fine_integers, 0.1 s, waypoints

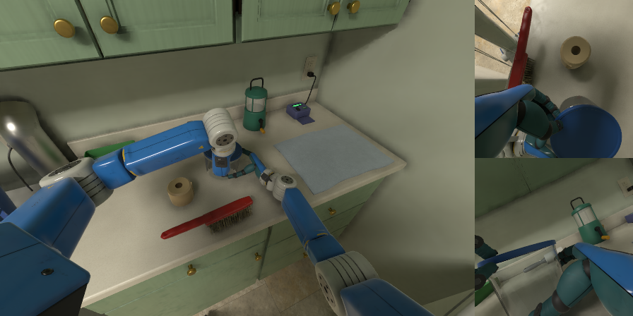R 674 133 38, -1 97 -25, 97 7 25, 96, tips 16 -12 123, 21 105 123, 5 100 126. L 601 147 123, 81 7 -58, 57 5 82, 5, tips 16 -41 123, 22 -61 125, 4 -61 125. Base. Camera 135 16 589, 71 13 -69, 18 -98 0
67371,13290,3757,-12288,-16125,-12336,9600,1585,-1191,12253,2099,10544,12303,491,9961,12596,60068,14683,12345,15801,17310,8951,492,1596,-4108,12258,2163,-6064,12512,413,-6135,12454,0,0,0

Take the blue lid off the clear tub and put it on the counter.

67328,13316,3618,-12349,-16194,-12440,3732,985,2809,12553,2099,6844,12703,501,7938,12498,60135,14699,12355,15866,17235,8918,41,1817,-5547,11683,1985,-4510,11929,433,-5479,12182,54,-14,-1
